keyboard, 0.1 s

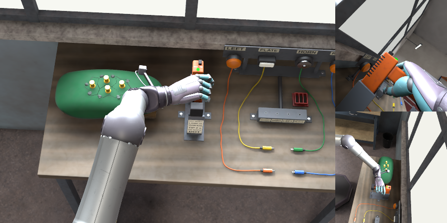R 136 1500 780, 70 70 17, 67 -72 21, 6, tips 17 25 128, 25 63 122, 7 29 88, -8 26 83, -22 41 103. Camera 1649, 1 90 43, 100 -1 0

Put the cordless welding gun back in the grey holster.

> d1 f2 s1 x6
